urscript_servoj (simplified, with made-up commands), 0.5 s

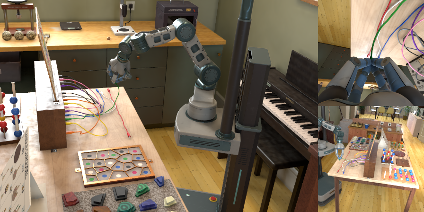R joints 89 -114 27 90 41 46 -9, 539 -135 118, 33 -35 -87, 94 4 34, 1, tips 0 -11 159, 12 0 160, 0 8 158, -10 0 158. Torso joints 553. Base. Camera 37 1670 925, 12 -88 -45, -98 -17 7
servoj([1.5594, -1.9847, 0.4664, 1.5625, 0.7168, 0.7958, -0.1538])
rq_move(254)
set_thumb([0.000, -0.011, 0.159])
set_index([0.012, 0.000, 0.160])
set_middle([0.000, 0.008, 0.158])
set_ring([-0.010, 0.000, 0.158])
set_torso([0.553])
set_base([0.000, 0.000, 0.0000])

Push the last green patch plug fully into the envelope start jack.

servoj([1.5885, -2.0206, 0.3698, 1.6175, 0.5257, 0.7383, -0.3555])
rq_move(255)
set_thumb([0.000, 0.004, 0.151])
set_index([-0.010, 0.000, 0.147])
set_middle([0.000, -0.011, 0.147])
set_ring([0.009, 0.000, 0.147])
set_base([0.000, 0.000, 0.0002])
